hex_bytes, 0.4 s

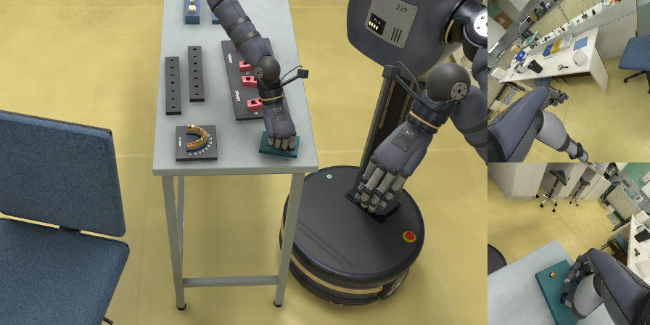R 143 1167 1087, 0 100 1, 39 1 -92, 0, tips 18 35 106, 19 55 108, 7 43 70, -10 40 62, -21 39 56. L 287 844 701, 0 100 0, 73 0 69, 96, tips 15 12 123, 21 -106 124, 4 -106 125, -13 -107 122, -28 -104 102. Base. Camera 1178, 2 75 66, 100 -3 0

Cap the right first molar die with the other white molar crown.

7D97F167C83980C81FFFE80080080080080080080080080080180080D800800800800800800800800800000800800800800800800800800800800800800800800800800800800
